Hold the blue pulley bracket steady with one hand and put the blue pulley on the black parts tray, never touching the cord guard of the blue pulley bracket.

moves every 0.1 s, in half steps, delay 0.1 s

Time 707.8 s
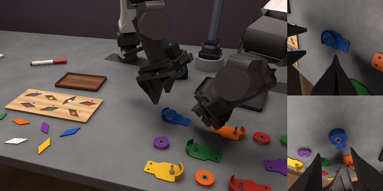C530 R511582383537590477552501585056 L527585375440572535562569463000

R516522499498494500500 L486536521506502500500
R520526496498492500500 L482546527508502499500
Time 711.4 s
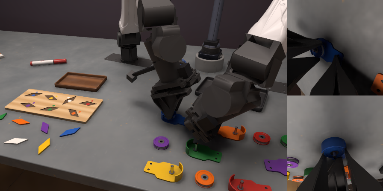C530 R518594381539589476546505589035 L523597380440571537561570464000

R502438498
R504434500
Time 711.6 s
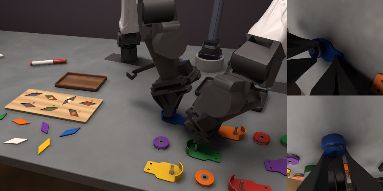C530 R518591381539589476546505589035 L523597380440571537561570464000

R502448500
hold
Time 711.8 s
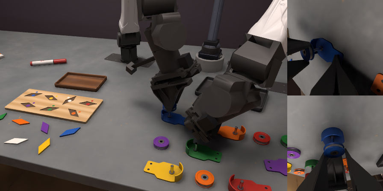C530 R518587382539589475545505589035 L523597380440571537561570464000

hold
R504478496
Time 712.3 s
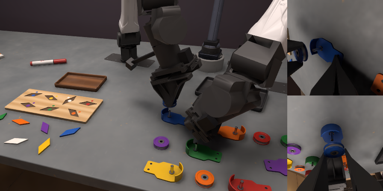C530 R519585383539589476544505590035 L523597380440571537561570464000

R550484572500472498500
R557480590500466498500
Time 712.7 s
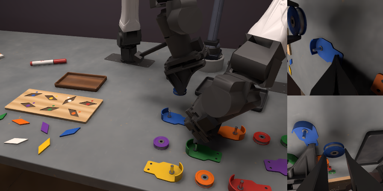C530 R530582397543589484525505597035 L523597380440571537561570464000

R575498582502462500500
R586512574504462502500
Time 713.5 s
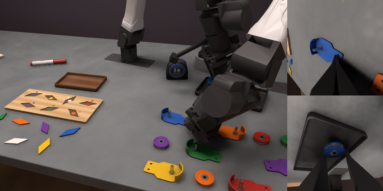C530 R557589416544590505481504598035 L523597380440571537561570464000

R518532497500488496500
R510534501
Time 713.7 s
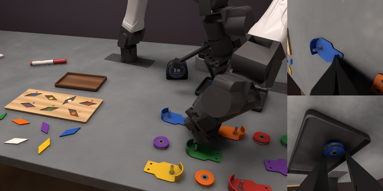C530 R559592416544589507476504597035 L523597380440571537561570464000

R504534504
R500532504
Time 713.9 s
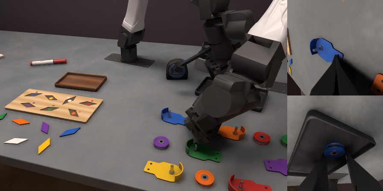C530 R560594416545589507475505597035 L523597380440571537561570464000

R500530506
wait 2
R500514502502498500519 L510522505501500492500
R502500498500500498500 L504504500500500496500
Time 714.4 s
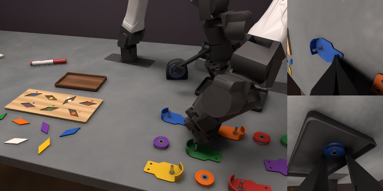C530 R560594416545589507475505597035 L523597380440571537561570464000

R502498498 L500470500498500500500
L496440500498500502500
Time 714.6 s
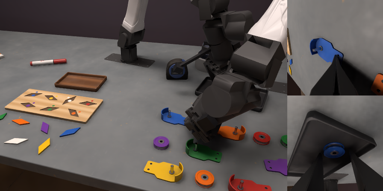C530 R560594415545589506476505597054 L524596380440571537561570464000

L494438496
hold
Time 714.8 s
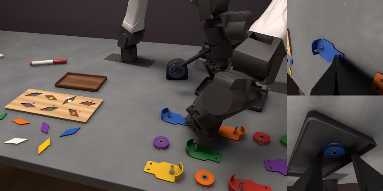C530 R560594415545589506476505597054 L524593380441571537562570465000

L492474497
hold
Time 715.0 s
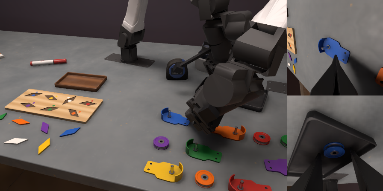C530 R560594415545589506476505597054 L524590380440571537561570464000

R502492498 L498476496496500504538
R496464494498500498500 L511448489
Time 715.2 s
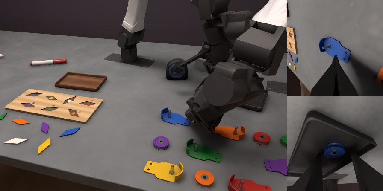C530 R560594415545589506476505597054 L524590380440571537561570464000

R487432491498500496500 L525420484498500504500
R487408489 L528408478
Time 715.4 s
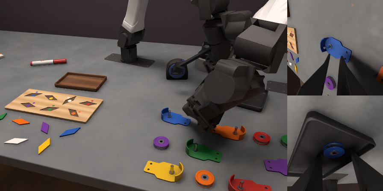C530 R559593416544589507476505597054 L525588380440571537561570464030

R489404491 L522418478
R492416495 L513446487
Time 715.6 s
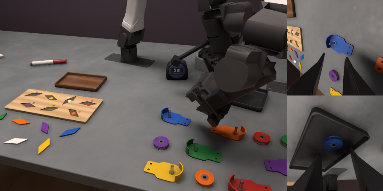C530 R557586415545589507476505597054 L528580378440571536561570464038

R490432499 L506470496498500504500
R494454498
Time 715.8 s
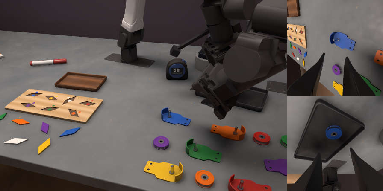C530 R556578414545589506476506597054 L529575376440571536561570464038

hold
hold
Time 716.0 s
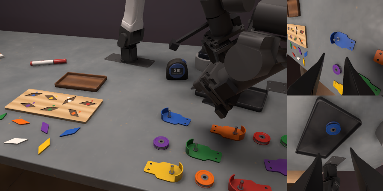C530 R555576414545589506476506597054 L529575376440571536561570464038

hold
hold
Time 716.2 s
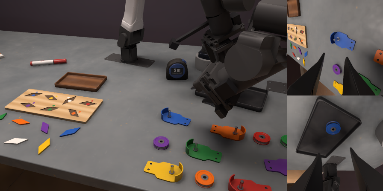C530 R555575414545589506476505597054 L529575376440571536561570464038

hold
hold
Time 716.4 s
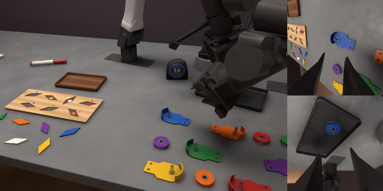C530 R555575414545589506476505597054 L529575376440571536561570464038

hold
hold
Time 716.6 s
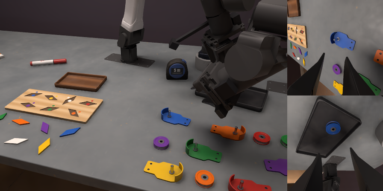C530 R555575414545589506476506597054 L529575376440571536561570464038

hold
hold
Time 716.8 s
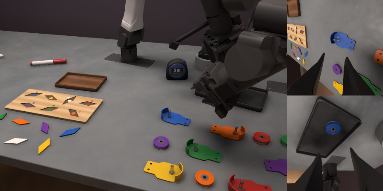C530 R555575414545589506476506597054 L529575376440571536561570464038

done
